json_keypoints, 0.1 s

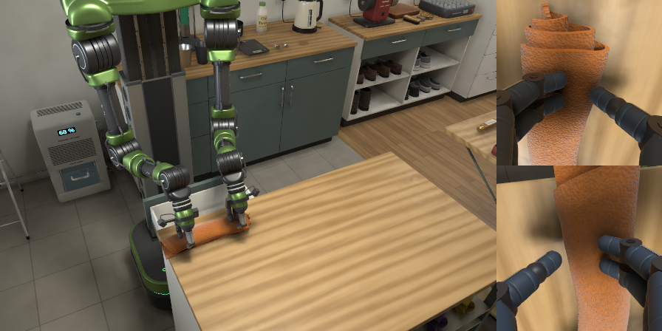R 523 -116 849, -6 0 -100, -100 1 6, 34, tips 0 -25 145, 12 25 147, -12 26 146. L 526 72 850, -5 0 -100, 100 -1 -5, 21, tips 0 18 143, 12 -20 145, -12 -20 145. Base. Camera 1425 -376 1901, -69 37 -62, 46 89 2
{"right": {"points": [530.3, -116.1, 968.8, 550.1, -115.9, 847.5, 496.5, -115.5, 850.6], "thumb": [0.0, -25.2, 145.1], "index": [11.5, 25.5, 146.6], "middle": [-11.5, 25.9, 146.5]}, "left": {"points": [532.1, 72.1, 969.4, 546.5, 72.3, 848.5, 505.2, 72.6, 850.7], "thumb": [0.0, 18.4, 142.6], "index": [11.5, -19.5, 144.9], "middle": [-11.5, -20.5, 144.8]}, "base": [0.0, 0.0, 0.000]}

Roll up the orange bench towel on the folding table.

{"right": {"points": [516.3, -115.2, 972.7, 551.3, -116.0, 854.9, 498.5, -115.7, 851.1], "thumb": [0.0, -25.9, 145.1], "index": [11.5, 23.6, 146.4], "middle": [-11.5, 24.7, 146.5]}, "left": {"points": [517.7, 72.7, 973.7, 553.4, 71.7, 856.2, 501.4, 72.2, 852.0], "thumb": [0.0, 25.8, 145.7], "index": [11.5, -24.2, 147.0], "middle": [-11.5, -25.0, 146.9]}, "base": [0.1, 0.0, 0.000]}
